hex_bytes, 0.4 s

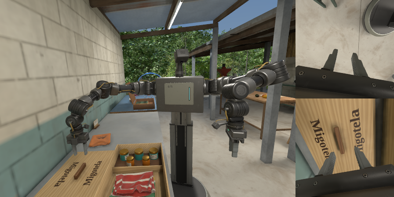R -425 455 754, 1 100 1, 100 -1 0, 51. L 380 390 594, 0 100 0, 29 0 96, 38. Base. Camera 602, -1 19 98, 100 5 0

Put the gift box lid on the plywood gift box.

81473998F80A802812897800800800800800800A77800800800
